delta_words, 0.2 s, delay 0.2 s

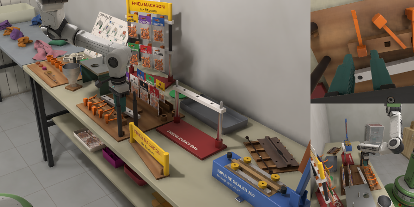R -169 795 1508, 0 100 0, -57 0 82, 28. Base. Camera 882, -1 46 89, 100 2 0

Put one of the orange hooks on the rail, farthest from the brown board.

R left 1 down 19 near 1 ccw 1 B500500500
